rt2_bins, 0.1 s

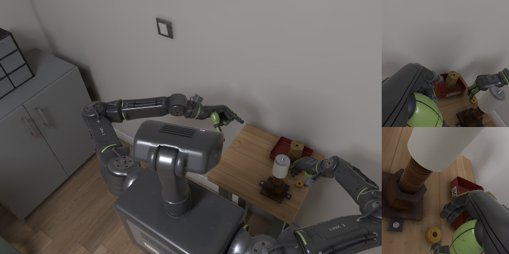R 531 -180 49, 0 0 -100, 42 91 1, 44, tips 15 17 125, 24 76 125, 6 76 125, -10 40 66, -22 39 60. L 453 91 262, -10 -78 -61, -99 13 0, 70, tips 15 12 123, 15 -102 125, 6 -44 74, -10 -40 66, -22 -39 60. Base. Camera -241 -273 1146, 52 42 -74, 57 -82 -7

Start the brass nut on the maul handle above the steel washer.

0 128 128 126 128 128 128 141 128 129 128 128 128 128 128 128 128 128 128 128 128 128 128 128 128 128 128 128 128 67 128 128 128 128 128 128 128 128 128 128 128 128 128 128 128 128 128 128
